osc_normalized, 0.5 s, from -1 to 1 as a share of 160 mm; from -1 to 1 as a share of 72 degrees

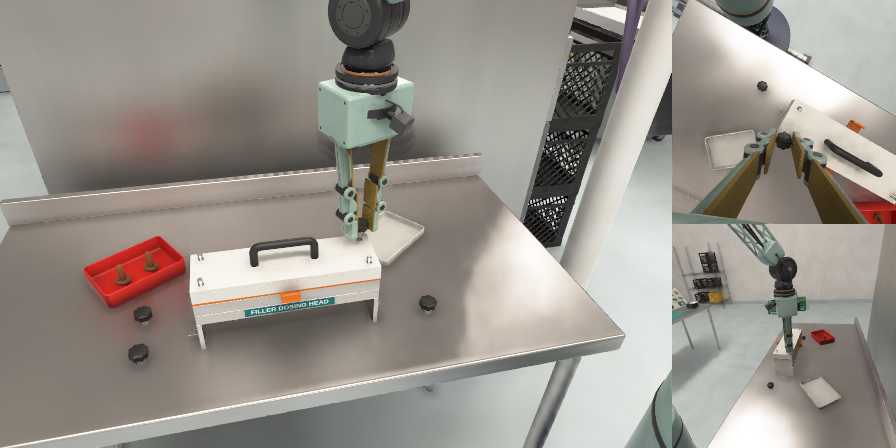R 468 -445 1022, 0 0 -100, 93 36 0, 30. Base. Camera 674 234 1505, -19 -80 -57, -97 23 1

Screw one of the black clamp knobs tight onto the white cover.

[0.000, 0.001, -0.043, 0.000, 0.000, 0.000, 1.00, 0.000, 0.000, 0.000]
